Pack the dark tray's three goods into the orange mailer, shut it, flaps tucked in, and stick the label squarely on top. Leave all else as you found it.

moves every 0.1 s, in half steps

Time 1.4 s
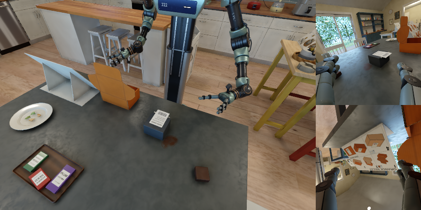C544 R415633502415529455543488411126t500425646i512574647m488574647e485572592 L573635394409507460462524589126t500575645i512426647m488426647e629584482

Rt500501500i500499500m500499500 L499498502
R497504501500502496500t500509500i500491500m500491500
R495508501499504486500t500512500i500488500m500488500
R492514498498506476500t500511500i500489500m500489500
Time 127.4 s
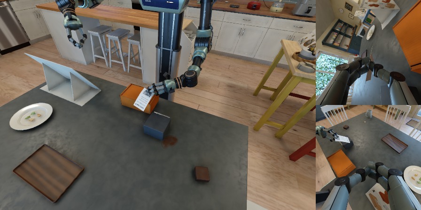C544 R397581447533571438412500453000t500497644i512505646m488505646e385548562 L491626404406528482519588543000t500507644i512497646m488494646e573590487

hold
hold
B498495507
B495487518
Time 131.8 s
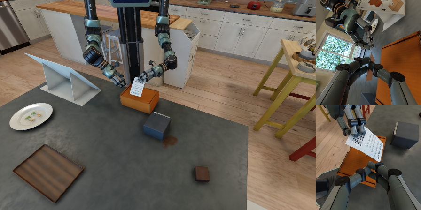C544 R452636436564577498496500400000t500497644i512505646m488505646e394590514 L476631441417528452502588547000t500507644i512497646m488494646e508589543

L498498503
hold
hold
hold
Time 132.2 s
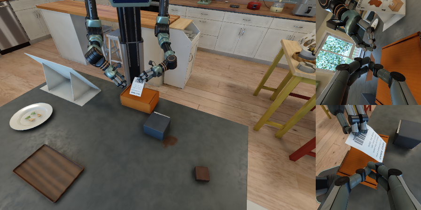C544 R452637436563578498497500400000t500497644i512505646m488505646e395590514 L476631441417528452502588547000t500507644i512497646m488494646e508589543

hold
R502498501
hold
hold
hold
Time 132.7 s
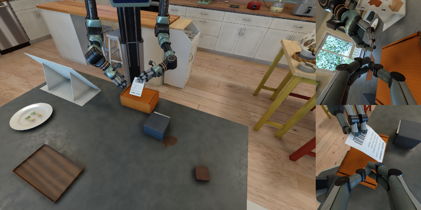C544 R453637436563578498497500400000t500497644i512505646m488505646e395590514 L476631441417528452502588547000t500507644i512497645m488494646e508589543

L504514505
L506530509500502500500
L505532510
L504526509
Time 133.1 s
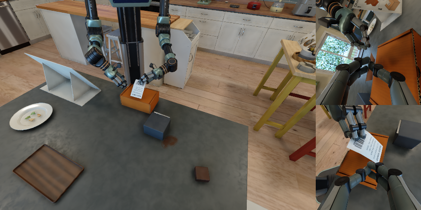C544 R453637436563578498497500400000t500497644i512505646m488505646e395590514 L477636442416528453503588547000t500507644i512497646m488494646e510589541

L504524509
L504522509
L504520509
L503520511
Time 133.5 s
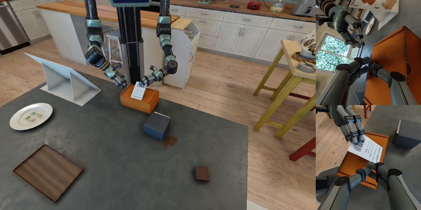C544 R453637436563578498497500400000t500497644i512505646m488505646e395590514 L478642444416528453503588547000t500507644i512497646m488494646e511589540

L503520511
L504520509
L504520509
L504516509
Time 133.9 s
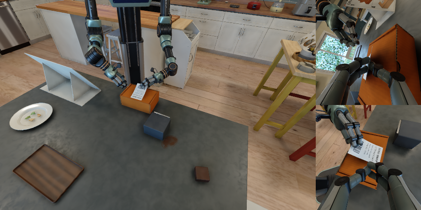C544 R453637436563578498497500400000t500497644i512505646m488505646e395590514 L479647446416528453503588547000t500507644i512497646m488494646e512588539

L501508505
hold
L499498502500502500500
hold
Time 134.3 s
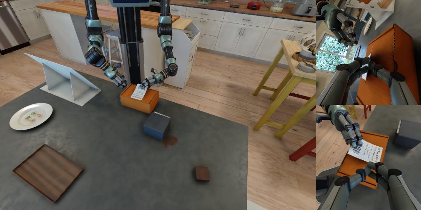C544 R453637436563578498497500400000t500497644i512505646m488505646e395590514 L479648446416528453503588547000t500507644i512497646m488494646e513588539

hold
R515504495500500493500 L502498504500502500500
R534512490500500484500 L503498507500504500500
R553520483500502477500 L504498505
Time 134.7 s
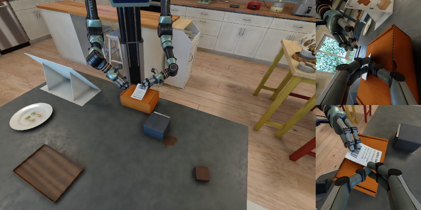C544 R457639434568573499497501400000t500497644i512505646m488505646e397590513 L479648446415528455504588547000t500507644i512497646m488494646e514588538

R562526479499502471500
R558528481498502473500
R543524486499502478500
R527520493498500487500
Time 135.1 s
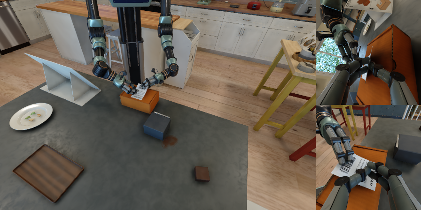C544 R469645430580559498496501400000t500497644i512505646m488506646e402588507 L479648446415528455504588547000t500507644i512497646m488494646e514588538

R514522497498500492500
R504520500
R502522501
R502520501
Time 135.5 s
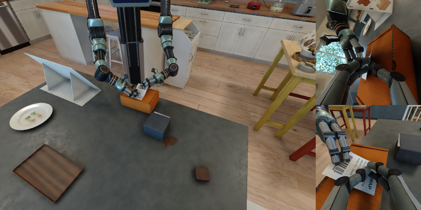C544 R470650430582557497496500400000t500497644i512505646m488505646e403587504 L479648446415528455504588547000t500507644i512497646m488494646e514588538

R501518503
R498512503
hold
hold
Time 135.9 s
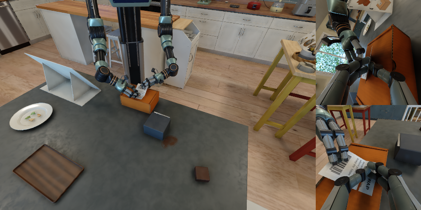C544 R471650429582557497496499400000t500497645i512505646m488504645e404586502 L479648446415528455504588547000t500507644i512497646m488494646e514588538

Lt500485492i500515492m500514494
Lt500495498i500505498m500505498
L502498501498500499500t500501500i500499500m500499500
L501498498497504493500t500502500i500498500m500498500
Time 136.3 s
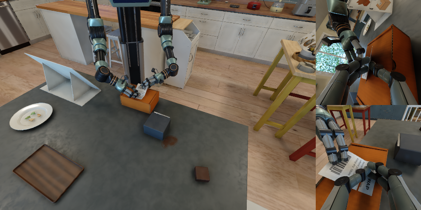C544 R471650429582557496496499400000t500497645i512505646m488504645e404586502 L479648447415528455505588546000t500509645i512496646m488493646e514588538

L499496497494508487500t500503500i500497500m500497500
Rt500501499m500501501 L498492496491510480500t500504500i500496500m500496500
L497494498490510478500t500507500i500491500m500493500
Rm500502501 L497494498492510479500t500508501
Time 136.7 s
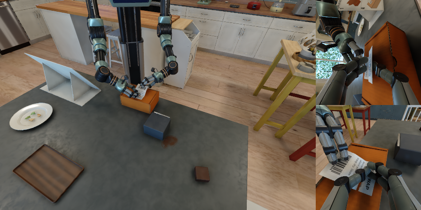C544 R471650429582557496496499400000t500496644i512505646m488504645e404586502 L479647446417538459521589540008t500514644i512490646m488488646e512588539

L499496502495508485500t500508501i500494501
L503496514498504492500t500506501
Rt500501500 L511498528t500504501
L516500540i500499500m500499500
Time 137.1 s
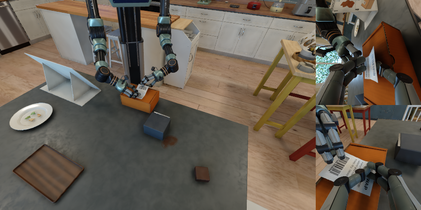C544 R471650429582557497496500400000t500496644i512505646m488502643e404586502 L480647448418542460527589538019t500522646i512486647m488486646e511589542

Rt500501499 L522496544t500505499i500493500m500493500
R495510504t500501499m500505503 L536484533t500513498i500485500m500485500
R497508505 L552468518t500519499i500478500m500478500
R496494502 L565458504t500512500i500482500
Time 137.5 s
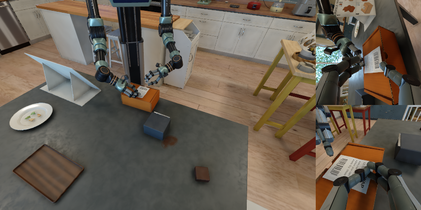C544 R471650430582557497496500400000t500496644i512505646m488503644e404586502 L489642455418542460527589538050t500537645i512469647m488469647e515590549

R496478502m500504502 L571454499
R500468504 L562456498
R504470516 L546464502
R514480539 L521480504
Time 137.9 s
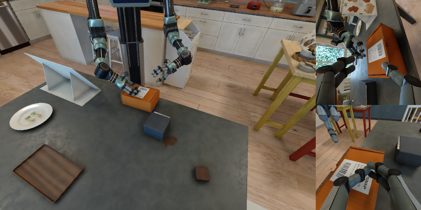C544 R471645432582558497496500400000t500496644i512505646m488506646e403588506 L501634454418542461527588538060t500539646i512462647m488463646e525590551

R521494555
R516510543m500499500
R508524521
R503532507
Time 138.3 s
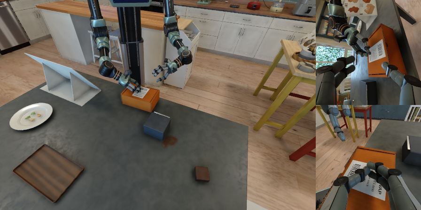C544 R474648439582558497496500400000t500496644i512505646m488506646e405589514 L501634454418542461527589538060t500539646i512462647m488463646e525590551

R499530502
R497518501
R497506505
R496492507
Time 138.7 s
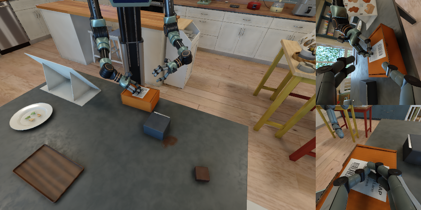C544 R475650439582557497496500400000t500496644i512505646m488505646e405589512 L501634454418542461527589538060t500539646i512462647m488463646e525589551

R497478505 L500500500
R501468503m500499500
R504470512t500501500
R512480535
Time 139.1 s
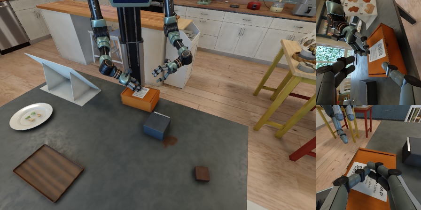C544 R475645441582558497496500400000t500496644i512505646m488505646e405590516 L501634454418542461527589538060t500539646i512462647m488463646e525590550

R518494551t500502500
R516510543
R508524521
R502532508
